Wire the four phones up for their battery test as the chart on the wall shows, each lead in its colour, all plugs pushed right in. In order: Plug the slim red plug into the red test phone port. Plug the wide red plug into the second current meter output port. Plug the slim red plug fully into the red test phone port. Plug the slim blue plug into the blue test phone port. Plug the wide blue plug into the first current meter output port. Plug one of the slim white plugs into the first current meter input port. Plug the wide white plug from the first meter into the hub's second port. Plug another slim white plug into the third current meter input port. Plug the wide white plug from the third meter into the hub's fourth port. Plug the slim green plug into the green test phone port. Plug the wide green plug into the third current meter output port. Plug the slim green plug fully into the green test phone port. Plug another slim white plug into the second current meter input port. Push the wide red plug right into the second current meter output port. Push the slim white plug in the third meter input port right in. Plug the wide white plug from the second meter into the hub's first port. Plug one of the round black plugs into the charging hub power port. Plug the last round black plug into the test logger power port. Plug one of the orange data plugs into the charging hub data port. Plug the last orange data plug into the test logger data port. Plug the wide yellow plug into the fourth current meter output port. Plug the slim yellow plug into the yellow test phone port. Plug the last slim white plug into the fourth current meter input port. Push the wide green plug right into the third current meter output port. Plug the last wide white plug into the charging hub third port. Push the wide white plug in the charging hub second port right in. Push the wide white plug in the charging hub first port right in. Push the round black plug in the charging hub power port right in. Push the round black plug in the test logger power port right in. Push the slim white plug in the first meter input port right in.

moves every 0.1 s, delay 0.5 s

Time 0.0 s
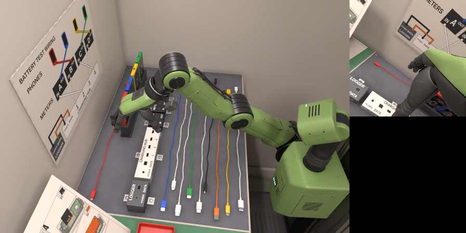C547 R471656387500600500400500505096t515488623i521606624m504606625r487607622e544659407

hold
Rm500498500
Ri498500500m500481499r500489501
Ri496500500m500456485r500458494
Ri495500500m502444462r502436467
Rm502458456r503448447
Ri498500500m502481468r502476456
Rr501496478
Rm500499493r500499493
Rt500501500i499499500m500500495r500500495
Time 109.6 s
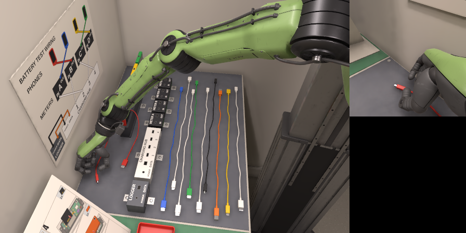C547 R434702381512592461405499469011t517528606i518565608m506543574r490540565e501609410

hold
Ri499501500
R498492503
hold
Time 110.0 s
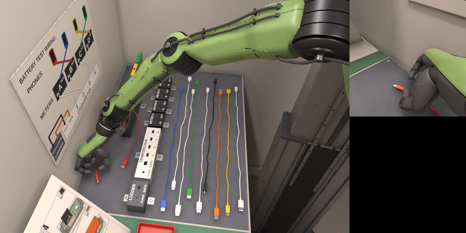C547 R434703381509592462405497469011t517528606i518565608m506543574r490540566e502610410

hold
R499491503499496494500t499496500i498507500r500499499
Ri498508500
R499490502i498509500
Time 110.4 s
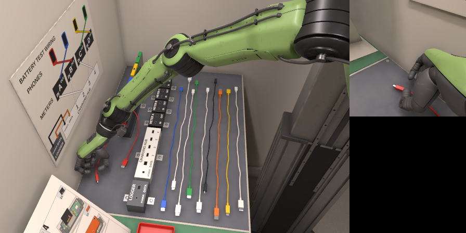C547 R433703381507592463405495470010t517528606i518564608m506543574r490540567e502611409

Rt500499500i497510500
Ri497511500
Ri497512501
R498489501500498493500i497513501
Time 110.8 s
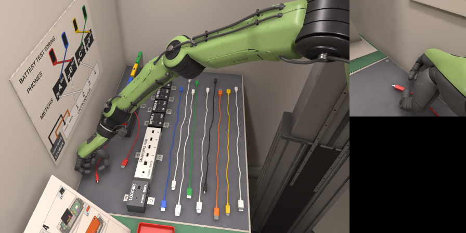C547 R433703381506593463405493469012t517527606i518564607m506543574r490540567e502612408

R498489502500497494500i497513501
Ri497513500r500501500
Ri497513500
Ri497513500
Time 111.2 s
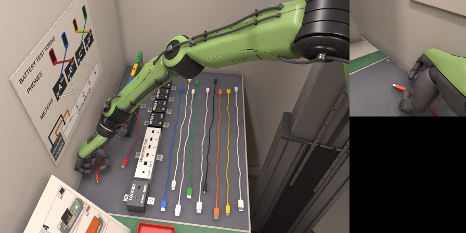C547 R434703381507592462405494468014t517525606i518565606m506543574r490540566e502612408

hold
Ri497513500
R496491500501499498500
R496490498501496499500
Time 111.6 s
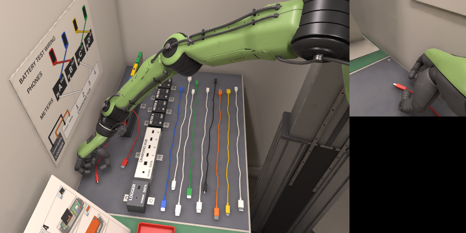C547 R434703381509592463406496467015t517525606i517567607m506543574r490540566e502610409

R496491498501495500500i497510500
R496493498
Ri498507500
Ri498506500r500499500
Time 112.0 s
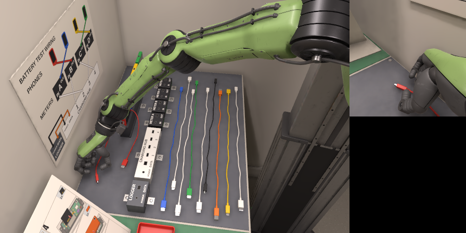C547 R435702381512592463406498465017t517525606i517570608m506543574r490541566e501609410

Ri498505500
R497496498i498504500
R505496495501495498500i498503500
R514497491501490497500i498502499
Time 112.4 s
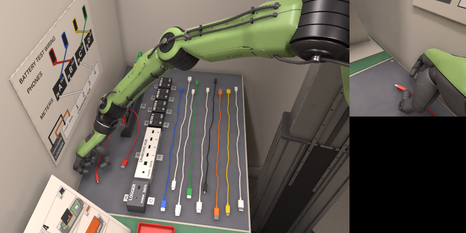C547 R435700380513592464408498461019t517525606i516573608m506543574r490541566e501607411

R523499490501488496500i500497499
R527499490501488496500i501494499
R524498492500490497500i501494500
R518499495500493497500
R515500496500494497500
R513500496500495498500
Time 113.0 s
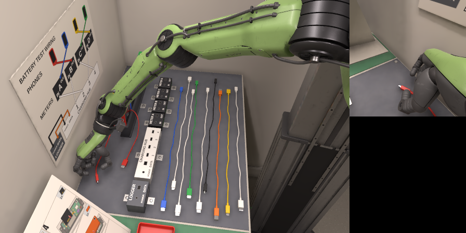C547 R437700378517592466411500455020t517525606i516576608m506543574r490540566e500604412

R509499498500497499500
hold
hold
R500500500500500500500
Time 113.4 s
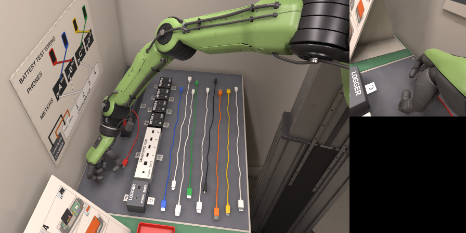C547 R447700375526592469418504443017t517525606i517570608m506543574r490540566e499601414

R500500500
hold
R501497500
R500491500e499490500
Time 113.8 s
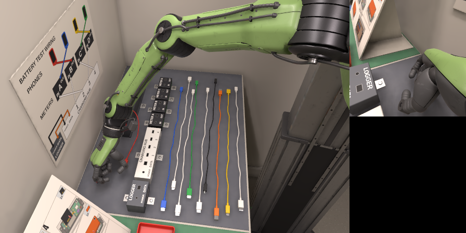C547 R451700374529591471421506439017t517525606i517570608m506543574r490540566e499599415

R500484500e499483500
R501481500e500481500
R501484500e500484500
R501492500
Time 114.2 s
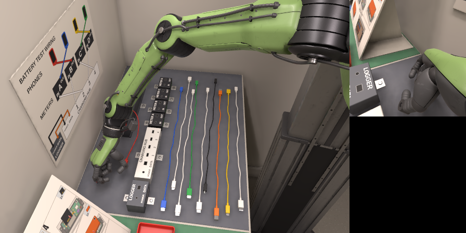C547 R451700374529591471421506439017t517525606i517570608m506543574r490540566e499599415

hold
hold
hold
hold
